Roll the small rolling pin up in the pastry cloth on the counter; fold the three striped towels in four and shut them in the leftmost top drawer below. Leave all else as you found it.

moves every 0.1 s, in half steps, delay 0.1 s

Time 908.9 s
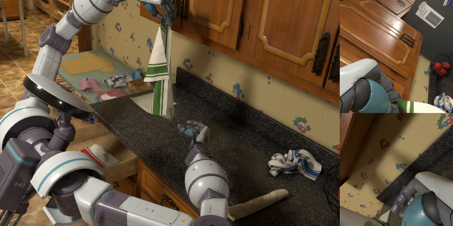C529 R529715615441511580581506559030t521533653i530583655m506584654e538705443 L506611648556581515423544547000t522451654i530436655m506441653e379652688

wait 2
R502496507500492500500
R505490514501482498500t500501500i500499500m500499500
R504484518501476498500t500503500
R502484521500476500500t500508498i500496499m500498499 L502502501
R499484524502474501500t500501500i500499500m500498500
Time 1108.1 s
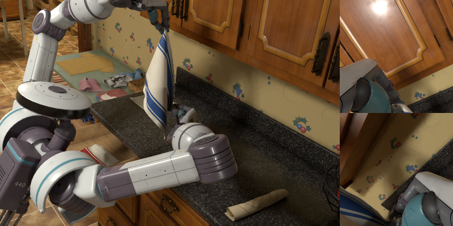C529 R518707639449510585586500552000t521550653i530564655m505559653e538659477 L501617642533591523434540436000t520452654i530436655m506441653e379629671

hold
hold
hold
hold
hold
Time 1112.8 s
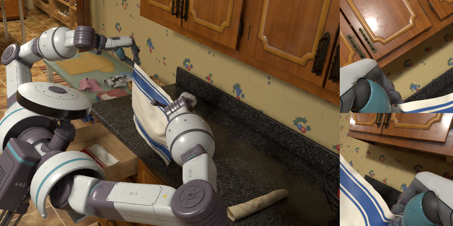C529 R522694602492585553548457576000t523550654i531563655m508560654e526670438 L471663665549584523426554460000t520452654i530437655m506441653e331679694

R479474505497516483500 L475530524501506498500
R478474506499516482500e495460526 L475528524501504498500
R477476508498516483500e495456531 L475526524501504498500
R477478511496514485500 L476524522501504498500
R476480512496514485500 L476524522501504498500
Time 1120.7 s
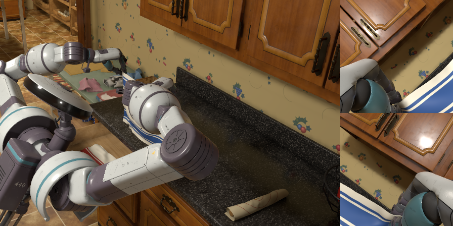C529 R510682606537582544553443563000t523550654i531563655m508560654e519641458 L456681680544580541424558469000t520452654i530437655m506441653e314698690

R501504498 L498502499509494504500
L498502499508494503500
R500502500
hold
hold
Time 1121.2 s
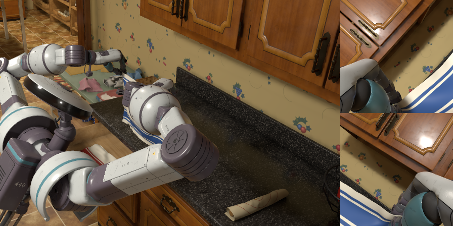C529 R510683606537582544553443563000t523550654i531563655m508560654e519642458 L456681680540578549424558469000t520452654i530437655m506441653e316695691

hold
hold
hold
hold
R503508500 L503510502
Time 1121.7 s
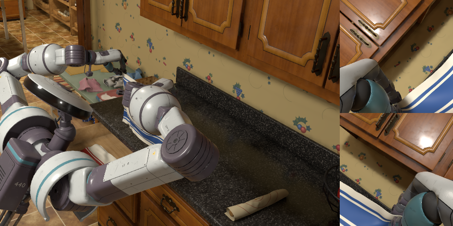C529 R510683606537582544553443563000t523550654i531563655m508560654e519642458 L456681680539578549424558469000t520452654i530437655m506441653e316695691

R506518502497500500500e512510504 L504518505500500503500
R508526503496500502500 L505524506499500504500
R511528506498500503500 L507526508
R511526506498500503500 L508526509498500503500
R512526507 L510526510
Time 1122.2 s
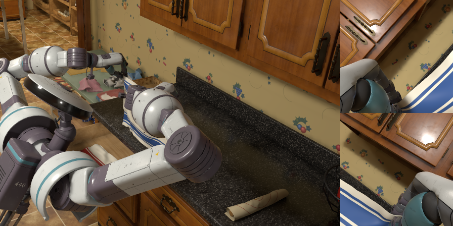C529 R512688606535583542554445564000t523550654i531563655m508560654e521644459 L457686681538579548423556469000t520452654i530437655m506441653e316696691

R514526511497500500500 L514526511500500503500
R519526514 L518526513500500503500e512506507
R522524517499500502500 L522524517
R524524518 L526526519499500502500
R527522517499500502500 L526522519499500502500
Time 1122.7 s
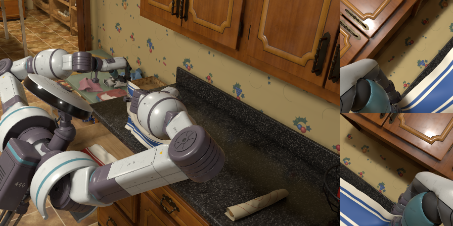C529 R516695610534585541554447565000t523550654i531563655m508560654e524645462 L461693685536580548422554468000t520452654i530437655m506441653e318697692

R529520519499500502500 L526520519499500502500
R531518523498500503500 L529516521499500502500
R532514524 L533516522
R534514525497500500500e515510521 L534516525500500503500
R534516525497500500500 L534516525499500504500
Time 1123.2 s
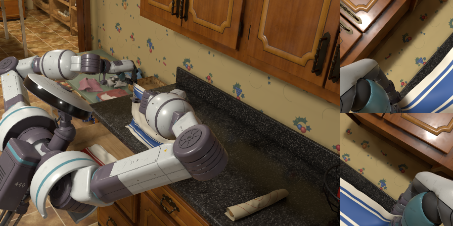C529 R524699615533586539555449566000t523550654i531563655m508560654e527647466 L469698690534581547421552468000t520452654i530437655m506441653e323696694

R532518524 L533518522
R533520522499500502500 L531520523499500502500
R532522521499500502500 L531522523
R531522523499500502500 L531524523499500502500
R529526521499500502500 L529526521e524502508
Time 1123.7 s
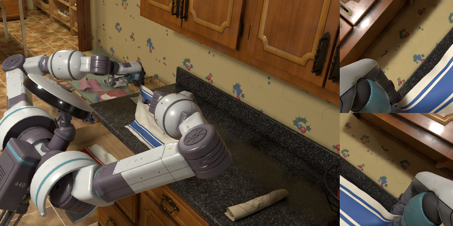C529 R532705621531587538556451567000t523550654i531563655m508560654e531650472 L477703696532583546420549467000t520452654i530437655m506441653e329693696

R529526521499500502500 L529524521e521506508
R529526521 L529526521502502501500
R527524520 L527526520500502503500
R526526519499500502500 L526526519499500502500
R524526518 L524526515
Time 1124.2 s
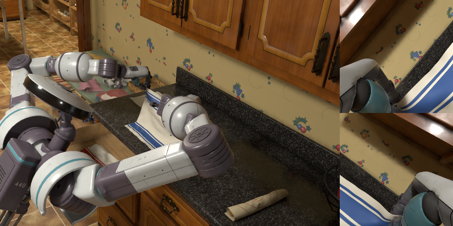C529 R539712626530588537556452568000t523550654i531563655m508560654e534653477 L484709702530584546418548467000t520452653i530437655m506441653e335693698

R522526517497500500500 L522528517499500502500
R521528515 L521528515
R521526515499500502500 L521526515
R519526514499500502500 L519526514500500503500
R519524511 L518526513
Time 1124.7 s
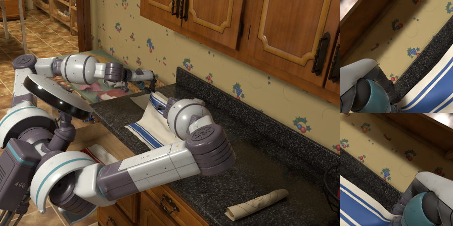C529 R545718631529589535557455569000t523550654i531563655m508560654e536655482 L490716706530584545418546467000t520452653i530437655m506441653e340693700

R517524510499500502500 L516524512
R516522512 L514522511500500500500
R513522512 L513522510499500502500e514510505
R513522510 L513522510
R511520508499500502500 L511520508
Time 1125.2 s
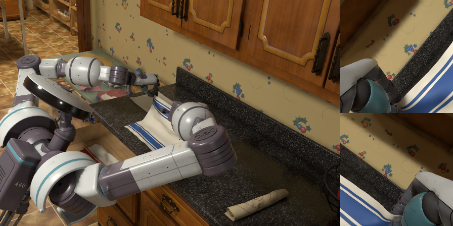C529 R549725634528590534557456569000t523550654i531563655m508560654e538658486 L494723709528585544417544466000t520452653i530437655m506441653e344694701

R506512505 L506510505
L502504501
hold
hold
hold
